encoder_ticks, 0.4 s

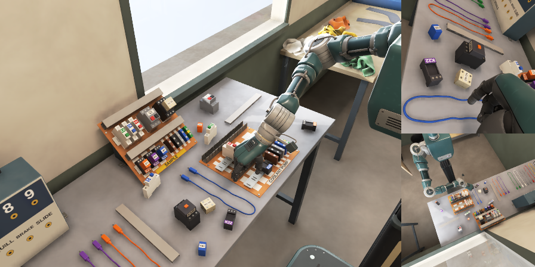R joints 63 15 -107 105 30 -48 49, 366 170 101, 0 -1 -100, 46 89 0, 44, tips 15 6 124, 15 87 126, 7 43 75, -10 40 66, -22 39 60. Torso joints 844. Base. Camera 10 781 883, 51 -56 -65, -76 -65 -3
2767,2218,831,3241,2386,1500,2608,44,15,6,124,15,87,126,7,43,75,-10,40,66,-22,39,60,844,0,0,2048

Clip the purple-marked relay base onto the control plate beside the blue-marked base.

2899,2047,710,3073,2769,1737,2208,44,15,6,124,15,88,125,7,43,75,-10,40,65,-21,39,60,845,0,0,2048
